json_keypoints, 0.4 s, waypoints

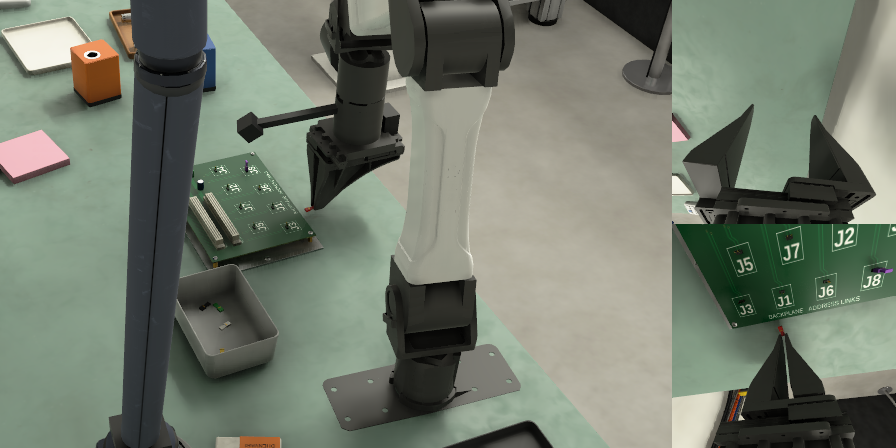R 357 -288 870, -1 0 -100, 99 11 -1, 5. L 399 297 962, -6 -1 -100, 2 100 -1, 75. Camera -560 86 1640, 71 -31 -63, -34 -94 8
{"right": {"points": [357.5, -288.1, 989.6, 344.5, -289.0, 869.6, 369.0, -286.3, 869.5]}, "left": {"points": [405.4, 297.4, 1082.1, 399.7, 344.2, 962.0, 397.6, 249.2, 962.6]}}

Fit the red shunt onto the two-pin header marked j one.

{"right": {"points": [359.0, -285.1, 989.6, 346.7, -286.1, 869.7, 370.1, -283.3, 869.6]}}
